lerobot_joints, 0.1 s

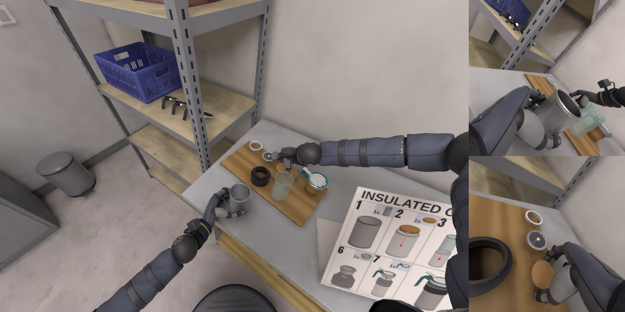R joints 89 45 -122 97 -141 42 -96, 588 -237 24, 0 0 -100, 100 0 0, 59, tips 15 10 125, 24 84 126, 6 84 125, -10 40 65, -22 39 59. L joints -4 24 -43 109 -36 -12 134, 428 -33 50, 25 -95 -19, -97 -26 0, 68, tips 15 -5 124, 21 -88 126, 4 -89 125, -12 -87 122, -27 -90 108. Torso joints 756. Camera 128 -4 616, 67 -3 -74, -5 -100 0
{"right_j1.pos": 88.6, "right_j2.pos": 45.4, "right_j3.pos": -122.5, "right_j4.pos": 96.7, "right_j5.pos": -141.1, "right_j6.pos": 42.4, "right_j7.pos": -96.0, "right_grip.pos": 62, "right_thumb_x.pos": 15.2, "right_thumb_y.pos": 9.8, "right_thumb_z.pos": 124.6, "right_index_x.pos": 24.0, "right_index_y.pos": 84.4, "right_index_z.pos": 125.6, "right_middle_x.pos": 6.0, "right_middle_y.pos": 84.2, "right_middle_z.pos": 125.1, "right_ring_x.pos": -9.8, "right_ring_y.pos": 40.2, "right_ring_z.pos": 65.4, "right_little_x.pos": -21.6, "right_little_y.pos": 39.3, "right_little_z.pos": 59.0, "left_j1.pos": -4.4, "left_j2.pos": 24.5, "left_j3.pos": -43.4, "left_j4.pos": 109.0, "left_j5.pos": -35.8, "left_j6.pos": -11.7, "left_j7.pos": 134.2, "left_grip.pos": 71, "left_thumb_x.pos": 15.2, "left_thumb_y.pos": -5.4, "left_thumb_z.pos": 124.5, "left_index_x.pos": 21.0, "left_index_y.pos": -88.4, "left_index_z.pos": 125.6, "left_middle_x.pos": 4.1, "left_middle_y.pos": -88.9, "left_middle_z.pos": 125.3, "left_ring_x.pos": -12.4, "left_ring_y.pos": -86.7, "left_ring_z.pos": 121.6, "left_little_x.pos": -27.3, "left_little_y.pos": -90.5, "left_little_z.pos": 108.5, "t1.pos": 756.4}

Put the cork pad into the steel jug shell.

{"right_j1.pos": 89.1, "right_j2.pos": 45.5, "right_j3.pos": -122.5, "right_j4.pos": 96.9, "right_j5.pos": -140.3, "right_j6.pos": 42.5, "right_j7.pos": -96.5, "right_grip.pos": 57, "right_thumb_x.pos": 15.2, "right_thumb_y.pos": 12.1, "right_thumb_z.pos": 124.5, "right_index_x.pos": 23.6, "right_index_y.pos": 82.0, "right_index_z.pos": 125.6, "right_middle_x.pos": 6.0, "right_middle_y.pos": 82.2, "right_middle_z.pos": 125.2, "right_ring_x.pos": -9.8, "right_ring_y.pos": 40.2, "right_ring_z.pos": 62.9, "right_little_x.pos": -21.5, "right_little_y.pos": 39.3, "right_little_z.pos": 56.9, "left_j1.pos": -4.4, "left_j2.pos": 24.5, "left_j3.pos": -43.4, "left_j4.pos": 109.1, "left_j5.pos": -35.8, "left_j6.pos": -11.7, "left_j7.pos": 134.2, "left_grip.pos": 55, "left_thumb_x.pos": 15.2, "left_thumb_y.pos": -10.4, "left_thumb_z.pos": 124.4, "left_index_x.pos": 21.0, "left_index_y.pos": -87.4, "left_index_z.pos": 125.6, "left_middle_x.pos": 4.1, "left_middle_y.pos": -88.1, "left_middle_z.pos": 125.3, "left_ring_x.pos": -12.4, "left_ring_y.pos": -86.1, "left_ring_z.pos": 121.6, "left_little_x.pos": -27.7, "left_little_y.pos": -86.0, "left_little_z.pos": 109.2, "t1.pos": 756.3}
